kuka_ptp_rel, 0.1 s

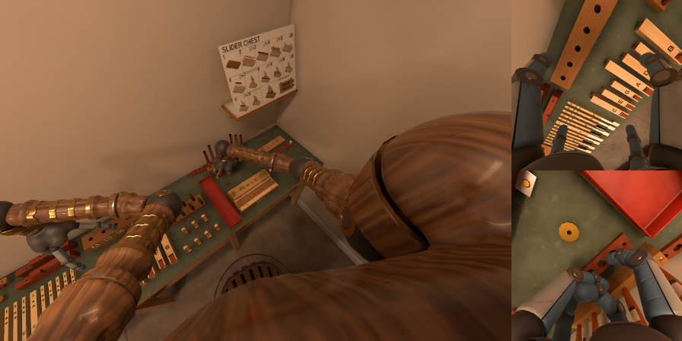R joints 33 43 -83 75 35 -75 39, 747 -119 786, 21 1 -98, 98 7 21, 0, tips 0 16 154, 38 0 180, 0 -23 114, -37 0 180. L joints -22 50 84 107 -53 -105 12, 536 542 980, 0 0 -100, 0 -100 0, 195, tips 0 110 179, 110 0 179, 0 -110 179, -110 0 179. Torso joints 483. Base. Head -25 56. Camera 102 -30 1715, 50 -24 -83, -42 -91 0

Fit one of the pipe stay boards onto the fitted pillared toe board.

R: PTP_REL {A1 0.86, A2 0.29, A3 -0.41, A4 1.43, A5 0.36, A6 -0.66, A7 0.04}
